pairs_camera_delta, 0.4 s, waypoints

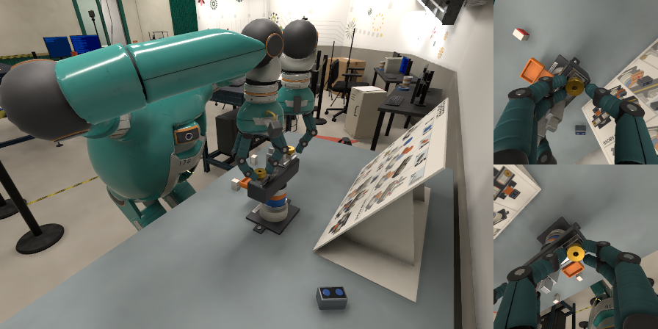R 28 10 508, 2 87 50, -95 18 -27, 21, tips 0 -20 145, 12 17 146, -12 18 146. L 107 -42 598, 2 87 50, 100 -2 0, 25, tips 0 22 145, 12 -21 147, -12 -20 147. Base. Camera 433, -2 -87 -50

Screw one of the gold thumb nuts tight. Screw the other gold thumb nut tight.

R: position x=+0 y=+1 z=+0 rotation rx=+0.1 ry=+24.2 rz=+13.8 grip=-19 thumb thumb_x=+0 thumb_y=+13 thumb_z=-4 index index_x=+0 index_y=-9 index_z=-3 middle middle_x=+0 middle_y=-9 middle_z=-2 | L: position x=-1 y=+0 z=+0 rotation rx=+0.5 ry=+24.6 rz=+14.1 grip=-14 thumb thumb_x=+0 thumb_y=-9 thumb_z=-2 index index_x=+0 index_y=+8 index_z=-2 middle middle_x=+0 middle_y=+7 middle_z=-2
